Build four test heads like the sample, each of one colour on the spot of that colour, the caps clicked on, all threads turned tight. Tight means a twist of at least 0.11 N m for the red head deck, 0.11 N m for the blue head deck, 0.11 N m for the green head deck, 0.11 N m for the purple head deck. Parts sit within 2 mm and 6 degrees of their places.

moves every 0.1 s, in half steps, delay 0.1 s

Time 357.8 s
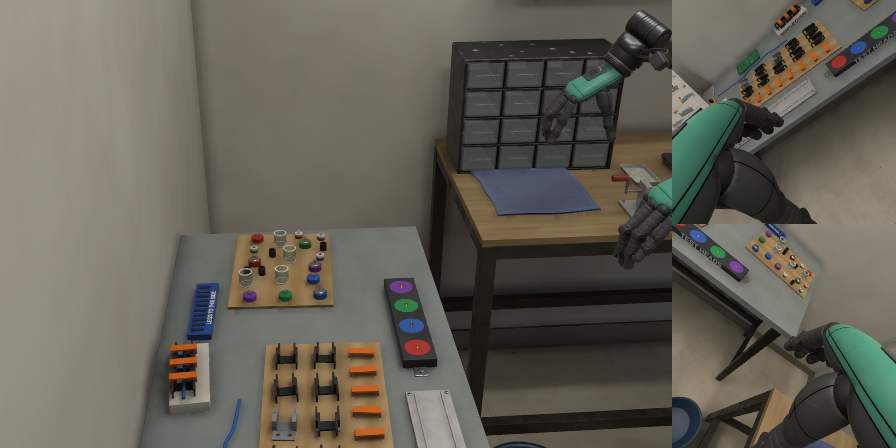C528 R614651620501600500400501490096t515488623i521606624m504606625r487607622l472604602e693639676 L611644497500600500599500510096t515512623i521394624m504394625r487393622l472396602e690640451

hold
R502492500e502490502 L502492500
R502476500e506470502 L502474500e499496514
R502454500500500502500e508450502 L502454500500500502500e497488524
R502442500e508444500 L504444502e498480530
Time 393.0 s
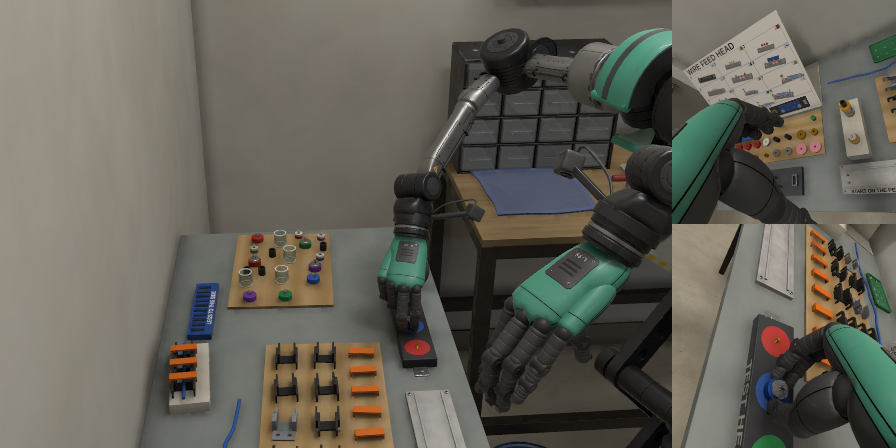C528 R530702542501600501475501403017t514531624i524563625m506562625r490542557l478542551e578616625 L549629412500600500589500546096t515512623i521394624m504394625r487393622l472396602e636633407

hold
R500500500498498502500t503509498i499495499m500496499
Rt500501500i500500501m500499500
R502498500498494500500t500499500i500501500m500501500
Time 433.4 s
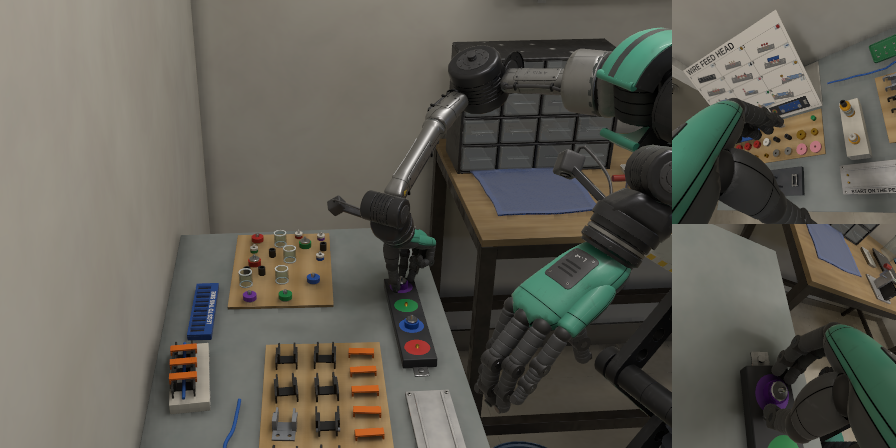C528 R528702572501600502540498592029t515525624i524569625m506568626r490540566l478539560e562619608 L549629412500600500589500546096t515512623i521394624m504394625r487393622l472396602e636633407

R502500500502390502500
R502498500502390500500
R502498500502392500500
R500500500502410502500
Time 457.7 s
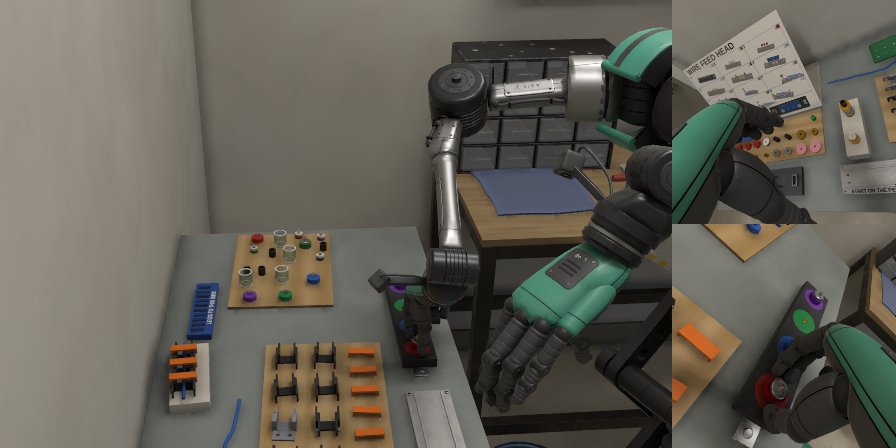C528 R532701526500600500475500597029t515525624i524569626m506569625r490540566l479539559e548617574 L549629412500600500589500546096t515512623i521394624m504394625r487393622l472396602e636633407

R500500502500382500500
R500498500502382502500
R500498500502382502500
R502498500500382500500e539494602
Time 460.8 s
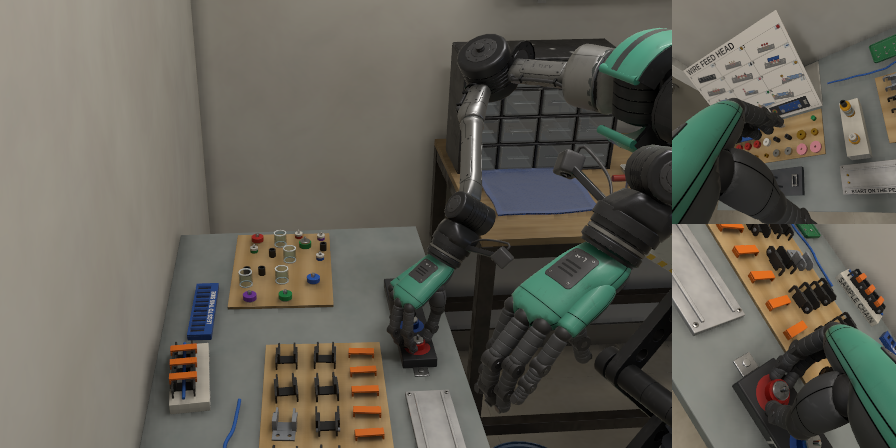C528 R532702526501600500411501455018t515529624i524562626m506563625r490540565l479539559e566616613 L549629412500600500589500546096t515512623i521394624m504394625r487393622l472396602e636633407

R500498500500620500500r500500497e445530407
R500500500500620500500r500500497l501501498
R502500498500620500500m499492497r500500497l500500498
R502498498502620498500
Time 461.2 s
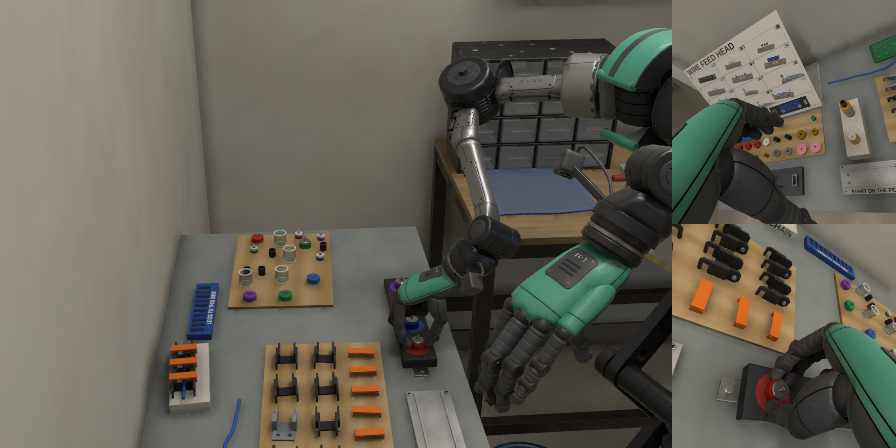C528 R532702526500600499406500535017t514529624i524561626m507562625r490540561l479539555e556623597 L549629412500600500589500546096t515512623i521394624m504394625r487393622l472396602e636633407

R502500498502620498500r500501497l500500498e478524417
R502500498500620498500e478494421
R502500498500620498500e476468429
R502500498500618498500r500501498l500501498e481456439
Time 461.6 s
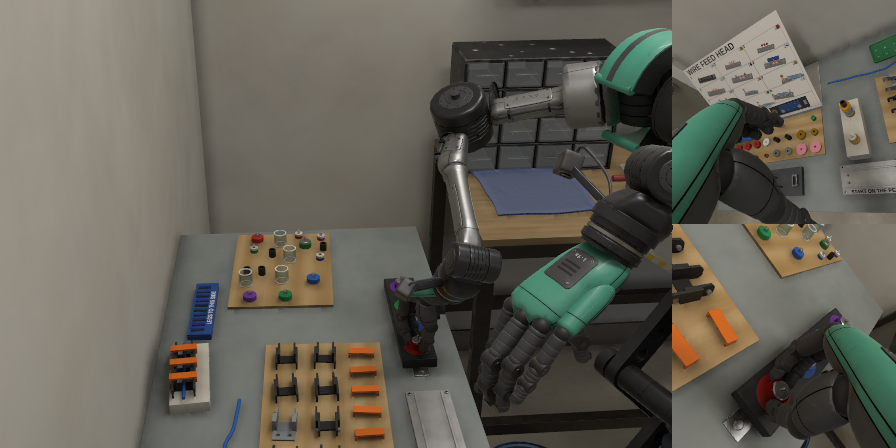C528 R532702526500600500462500593017t514530624i524561626m506562625r490541558l479540553e551627581 L549629412500600500589500546096t515512623i521394624m504394625r487393622l472396602e636633407

R500500498500618498500e488472459
R500500498498620500500
R500500498498620500500r499501499l500501499
R500500498498618498500
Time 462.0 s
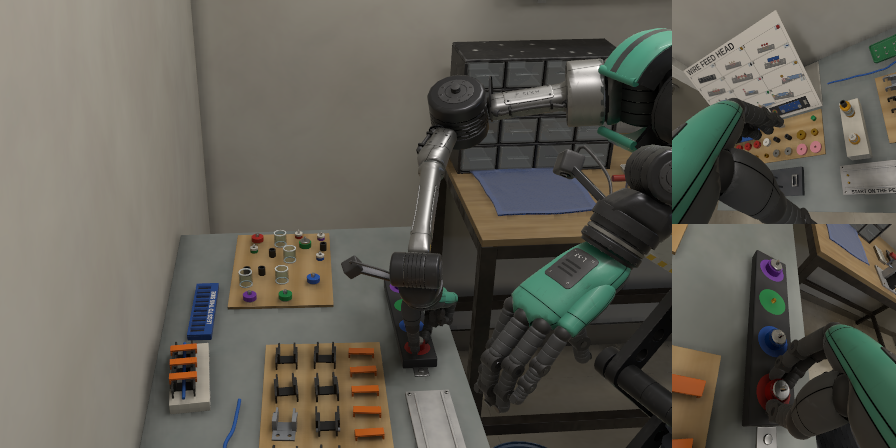C528 R532702526500600501542500591017t514530624i524562626m506562625r490542556l478541551e549622572 L549630412500600500589500546096t515512623i521394624m504394625r487393622l472396602e636634407

R500500498498618498500
R500500498498618500500
R500500498498620500500
R500500500498620500500
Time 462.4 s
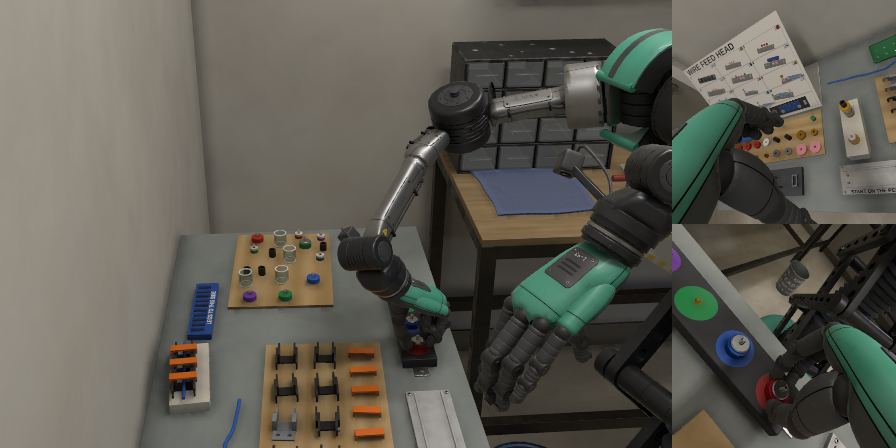C528 R532702526500600501595500531017t515530624i524562626m506562625r490542556l478542551e550626578 L549629413500600500589500546096t515512623i521394624m504394625r487393622l472396602e636634407

R498500500498618500500
R498500500498618502500
R498500500498618502500
R498500500498618500500
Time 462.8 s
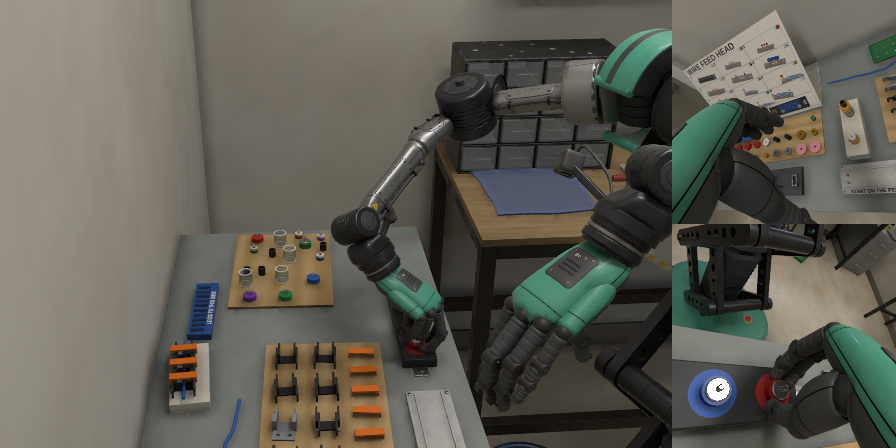C528 R532702526500600501587500451017t515530624i524562626m506562625r490542556l478542551e556626595 L550629413500600500589500546096t515512623i521394624m504394625r487393622l472396602e636634407

R498500500498618500500
R498500500498616500500
R500500500498598502500
R500500500498572502500
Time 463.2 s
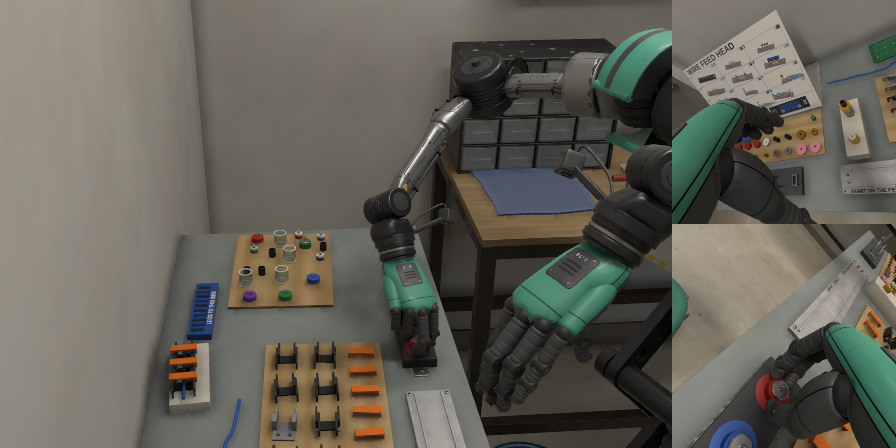C528 R532702526500600501525501403017t515530624i524562626m506562625r490542556l478542551e565622612 L550629412500600500589500546096t515512623i521394624m504394625r487393622l472396602e636634407

R498500500498540500500t500514496i498491497m500494498r500501500
Rt500511497i498492497m500495498
hold
Rt501513496i498491497
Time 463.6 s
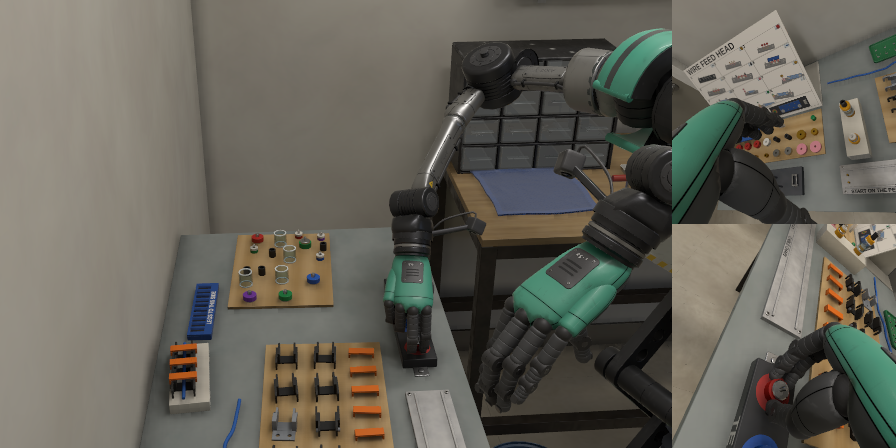C528 R532702526500600500491500400017t514530624i524562626m506562625r490543556l478542551e569620616 L550629412500600500589500546096t515512623i521394624m504394625r487393622l472396602e636634407

Rt501515495m500494497
Rt500508498i499495499m500497499
R498498500500498500500t500500501i500501500m500500501
R498498500500496500500t500499500m500501500
R498498500502492500500t500499500i500501500m500502500
R500498500502482500500t500498499i500502499m500502499
